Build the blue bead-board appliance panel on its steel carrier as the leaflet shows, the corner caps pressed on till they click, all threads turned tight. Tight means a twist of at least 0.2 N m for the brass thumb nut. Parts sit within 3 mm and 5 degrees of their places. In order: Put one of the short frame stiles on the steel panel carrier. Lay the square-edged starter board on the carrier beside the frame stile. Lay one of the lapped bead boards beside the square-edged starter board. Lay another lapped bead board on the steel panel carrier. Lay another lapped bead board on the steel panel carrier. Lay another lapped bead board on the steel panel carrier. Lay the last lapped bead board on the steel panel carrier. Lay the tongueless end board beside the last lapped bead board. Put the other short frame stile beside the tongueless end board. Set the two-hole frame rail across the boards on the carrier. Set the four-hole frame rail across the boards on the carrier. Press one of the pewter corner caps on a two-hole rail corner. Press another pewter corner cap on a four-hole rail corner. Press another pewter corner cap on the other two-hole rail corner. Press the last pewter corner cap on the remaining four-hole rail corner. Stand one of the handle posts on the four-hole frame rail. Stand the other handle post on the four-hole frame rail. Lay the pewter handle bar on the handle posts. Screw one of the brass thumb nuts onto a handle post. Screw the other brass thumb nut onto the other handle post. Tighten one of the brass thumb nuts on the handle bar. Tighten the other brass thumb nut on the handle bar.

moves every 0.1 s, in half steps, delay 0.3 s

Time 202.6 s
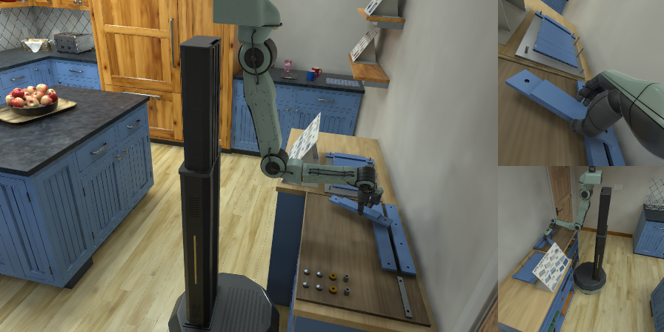C528 R640707553506600505563492577044t520525648i531588650m508588650r487551568e537653542

R517500590502464502500
R520500596502464500500
R519498602502468500500
R519496602502482500500
R518498594502494500500
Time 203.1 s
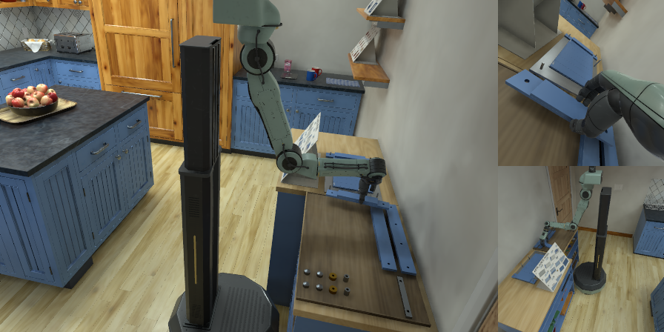C528 R645707576503600507533493594044t520525648i531588650m508588650r487551568e551649546

R515498577
R509498555
R505502530
R503506508
R502506498
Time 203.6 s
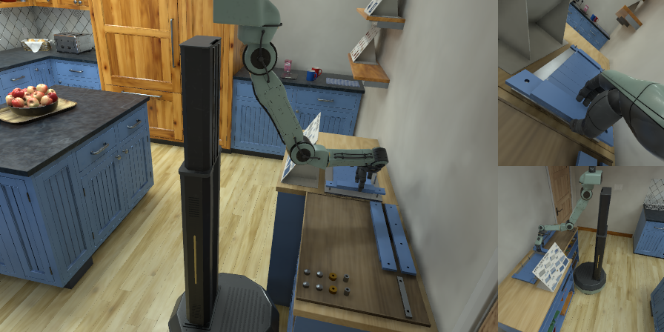C528 R650707601502600507521493598044t520525648i531588650m508588650r487551568e562643554

hold
hold
R500500500
hold
hold
hold
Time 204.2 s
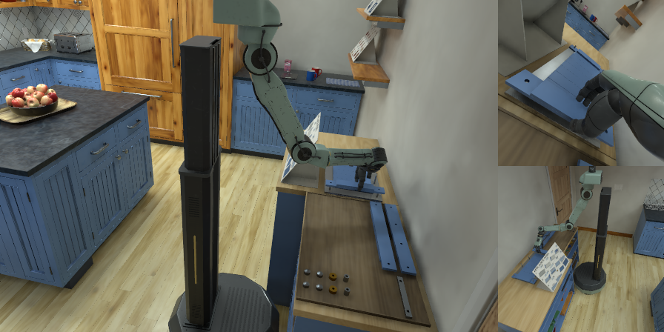C528 R650708603502600508521492597044t520525648i531588650m508588650r487551568e563643556

R500500498
R500504498501500504500
R500506498503500504500
R499504496
R499504496
R502502500
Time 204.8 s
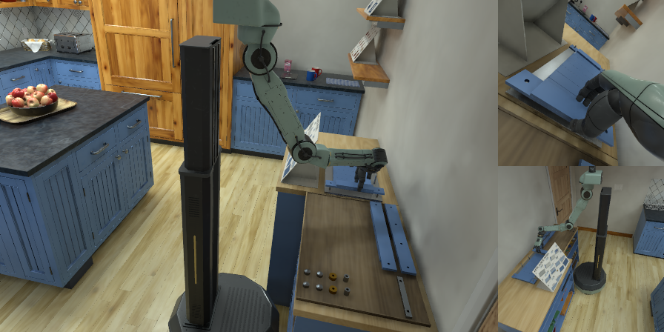C528 R650709603501600508521492597044t520525648i531588650m508588650r487551568e564642556

R502500502
R501500504
R499500504
hold
R496500501
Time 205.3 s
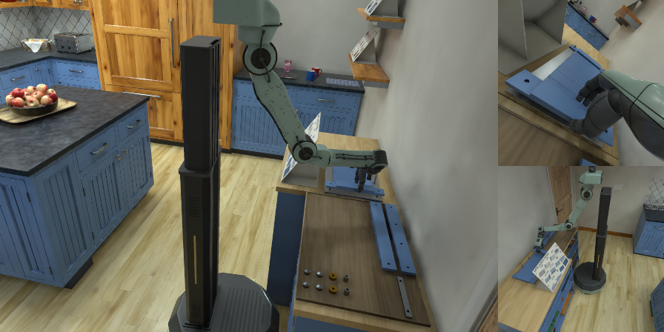C528 R650710603501600509521491597044t520525648i531588650m508588650r487551568e565642555

R496500499
R498502498
R500504498
R502508498
R502508498
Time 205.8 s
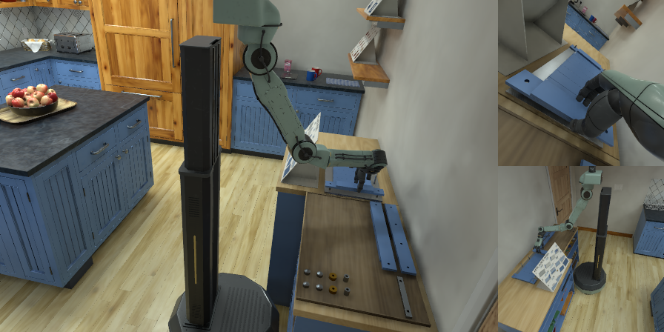C528 R650710603501600509521491597044t520525648i531588650m508588650r487551568e564642555

R500508498
R500510498
R500512500
R500510500
R500510500
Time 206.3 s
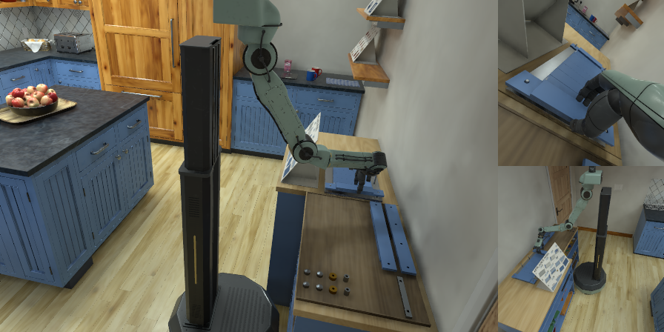C528 R650713603501600509521491597044t520525648i531588650m508588649r487551568e565642555

R500510500
R500510500
R500510500
R498508498
R500504498
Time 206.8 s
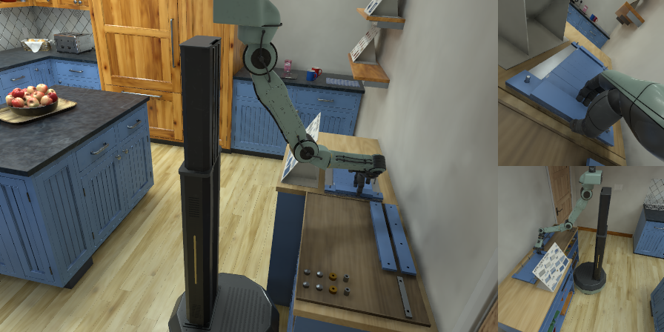C528 R650716603501600509521491597044t520525648i531588650m508588650r487551568e566641556

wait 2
Rt502523495i499487497m500489497
Rt500506499i500497499m500497499
R498502500t500499500i500501500m500501500
R498500500
Rt500499500i500501500m500501500
R500498498
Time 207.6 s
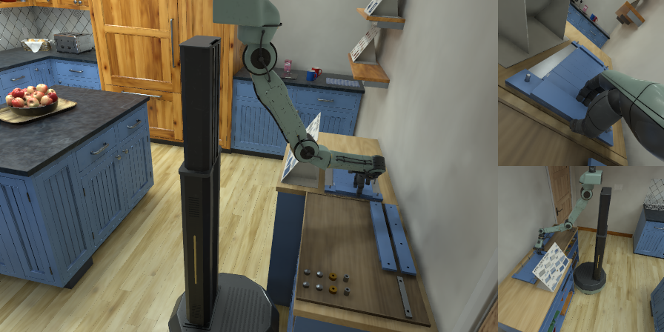C528 R650717603501600509521491597045t520525649i531588650m508588650r487551568e566641556

Rt500497500i500503500m500503500
Rt500494500i500506500m500506500r500498504
Rt500495500m500506500r500497507
Rt500498500i500502500m500503500r500497508
R500496500i500499500m500499500r500499507
R500478490r500500505
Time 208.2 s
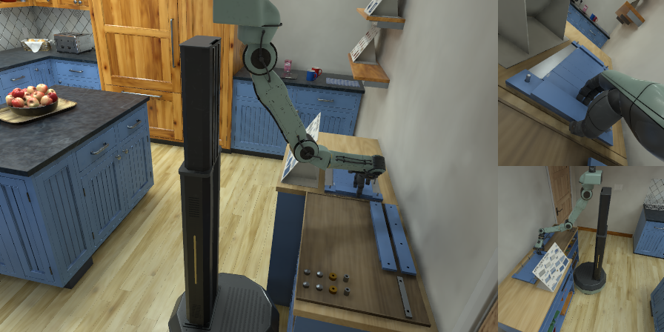C528 R650717603501600509521491597054t520520649i531593650m508593650r487551568e566641555

R500462476m500498500
R503464455500510500500r500500502
R504476439500522502500
R504488437500530502500
R503494443498534500500
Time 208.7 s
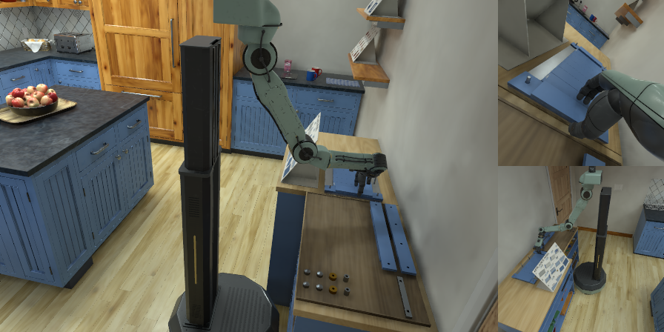C528 R650712600501600509521491597057t519518649i531594650m508595650r487548579e564642554

R502498451498536500500
R503500455500536500500
R503500457500536498500
R503500457498534498500
R501500459498534500500
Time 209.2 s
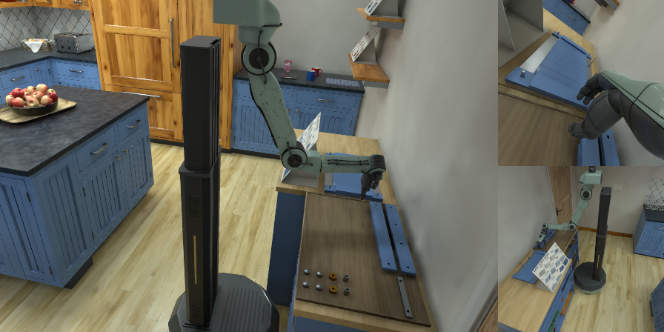C528 R651708584502600509548491587057t519518649i531594650m508594650r487548580e554648549

R501500459498536500500
R502500461498536498500
R502500461498534498500
R502502461500536500500
R504500461500536500500
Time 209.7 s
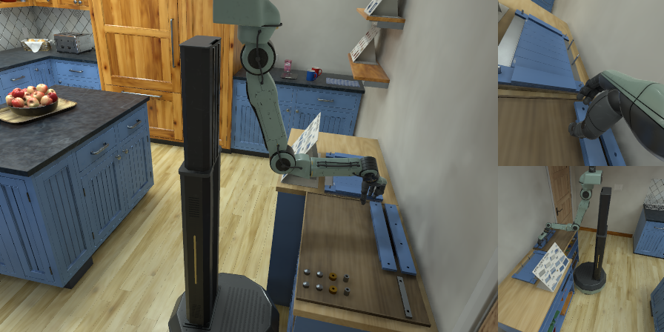C528 R652708572505600507575492566057t519518649i531594650m508594650r487548580e544651547

R502500461498534498500
R502500461498534498500
R501500459498536500500
R503500459498536500500
R503500457498536498500
